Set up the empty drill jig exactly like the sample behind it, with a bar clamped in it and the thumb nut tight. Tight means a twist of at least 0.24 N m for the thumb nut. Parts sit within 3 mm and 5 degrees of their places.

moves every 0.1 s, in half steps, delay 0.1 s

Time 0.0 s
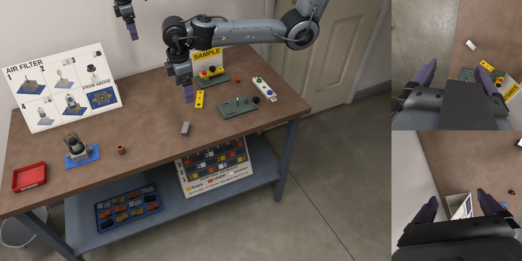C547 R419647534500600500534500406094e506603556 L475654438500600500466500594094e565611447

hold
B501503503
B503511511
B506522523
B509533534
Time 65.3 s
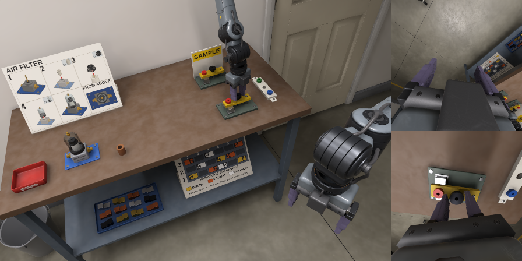C547 R526706487500600500572500570039e508574531 L550654324500600500423500564094e622611377

R500500500500414500461
R500500500500460500500
hold
hold
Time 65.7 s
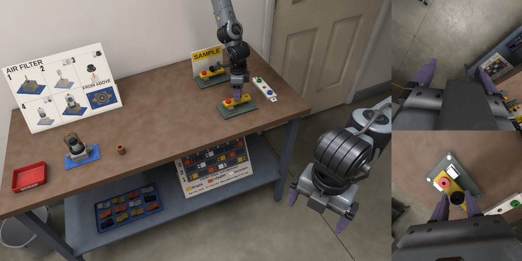C547 R526706487500600500519500598039e503573529 L550654324500600500423500564094e622611377

hold
hold
hold
hold
R500500498500526500500
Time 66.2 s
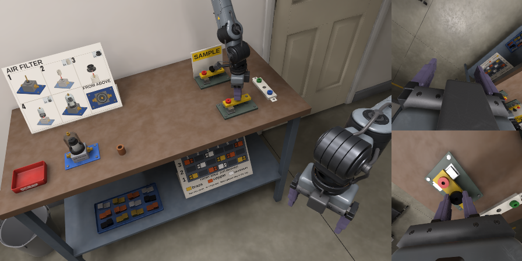C547 R526706488500600500519500598029e503573529 L550654324500600500423500564094e622611377

R500500498500570500500
R500500498500600500500
R500500498500608500500
R500500498500610500500
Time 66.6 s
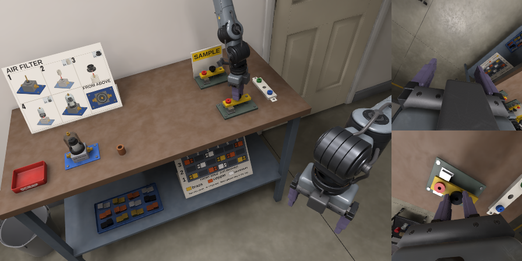C547 R526706488500600500560500580029e506574531 L550654324500600500423500564094e622611377

R500500498500610500500
R500500498500610500500
R500500498500610500500
R500500498500610500500
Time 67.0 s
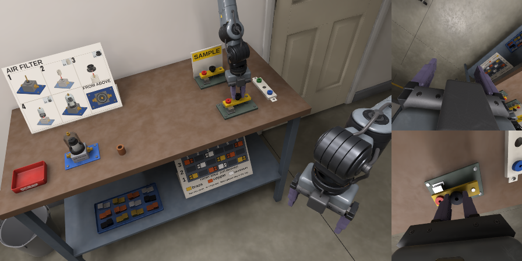C547 R526706487500600500600500509029e515575535 L550654324500600500423500564094e622611377

R500500498500608500500
R502500498498608500500
R502500498498610500500
R502500498498610500500
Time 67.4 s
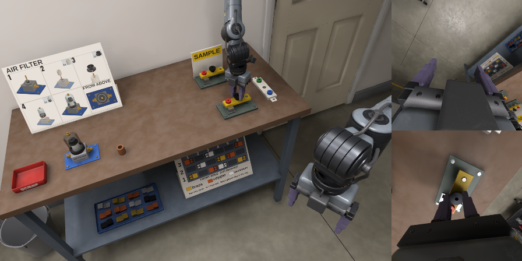C547 R526706487500600500573500432029e528577539 L550654324500600500423500564094e622611377

R502500498500610500500
R502500498500610500500e590518493
R502500498498608500500
R500500498498608500500
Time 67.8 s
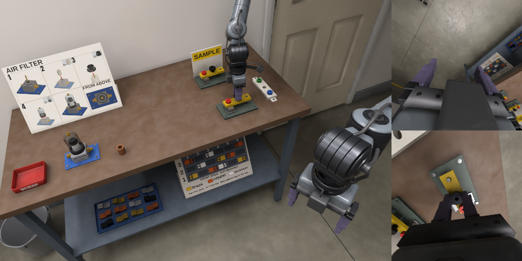C547 R526706488500600500498500400029e547580539 L550654324500600500423500564094e622611377

R500500498500610500500
R500500498500600500500e585520459
R500500498500578502500
R500500498500552502500
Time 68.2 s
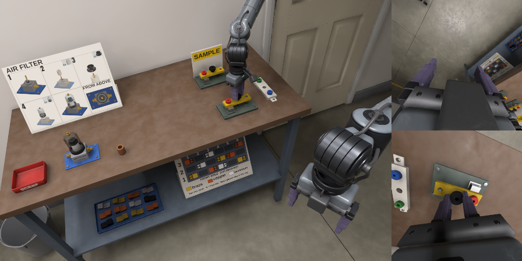C547 R526706488501600500428501431029e567585531 L550654324500600500423500564094e622611377

R500500498498526500500
hold
hold
hold
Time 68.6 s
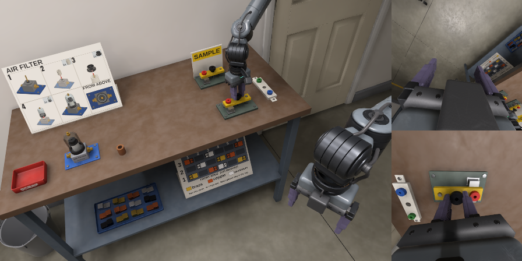C547 R526706488500600500414500449029e573587528 L550654324500600500423500564094e622611377

hold
R500500498500504500512
hold
hold
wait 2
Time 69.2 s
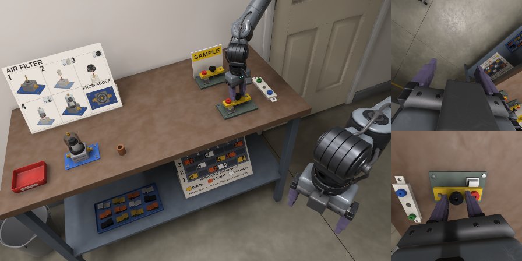C547 R526706487500600500414500450041e573587528 L550654324500600500423500564094e622611377

hold
R500490502
R500472502
R500446502500500500540
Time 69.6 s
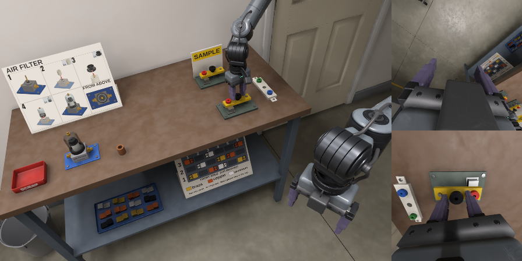C547 R526704487500600500413500450041e573586528 L550654323500600500423500564094e622611377

R500420498500500500540e522464522
R500410500500500500540e522460524
R500416502500500500540
R502434500500500500540e524480502
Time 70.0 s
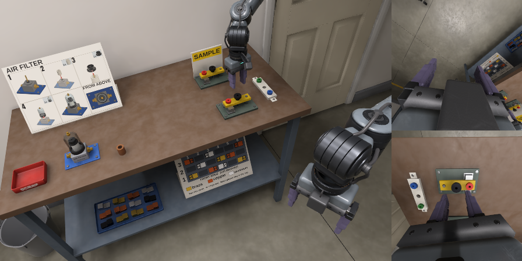C547 R526687487500600500413500450042e578579532 L550654324500600500423500564094e622611377

R500456498500500500540e531496485
R500476500500500500530e526504480
Re511504489
R500498500
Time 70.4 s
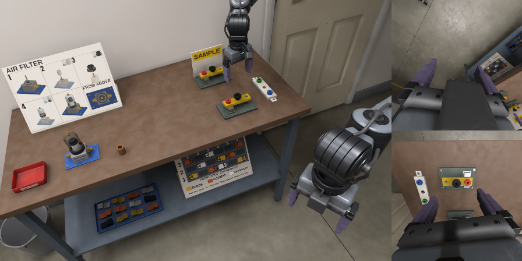C547 R526678487500600500413500450094e584577530 L550654323500600500423500564094e622611377

hold
hold
hold
hold
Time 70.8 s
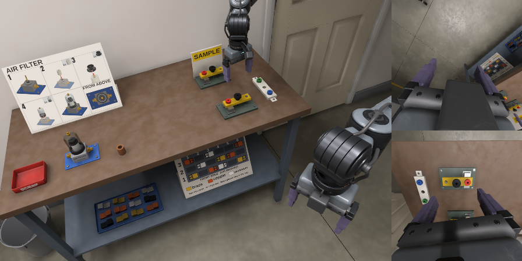C547 R526678487500600500413500450094e585577530 L550654324500600500423500564094e622611377

hold
hold
hold
hold
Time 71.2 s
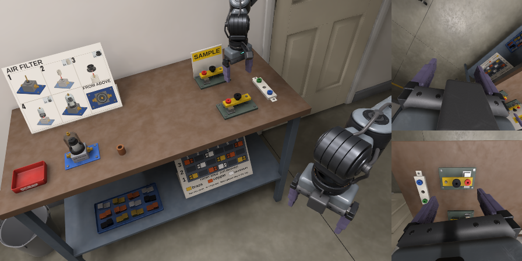C547 R526678487500600500413500450094e585577530 L550654324500600500423500564094e622611377

done
